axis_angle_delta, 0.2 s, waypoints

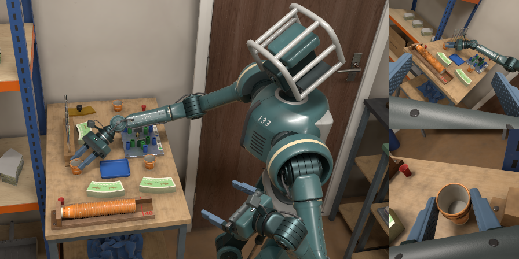R 702 -234 50, 73 49 -48, 55 -83 0, 44. L 297 339 395, 60 -77 -20, -75 -63 20, 110. Base. Camera 554 1231 1287, -15 -79 -59, -99 14 7

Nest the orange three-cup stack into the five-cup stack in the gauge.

right position: 0.0 0.0 0.1; rotation: 0.16 0.99 -0.03 0.1; gripper: 4.3
base: 0.0 0.0 0.0
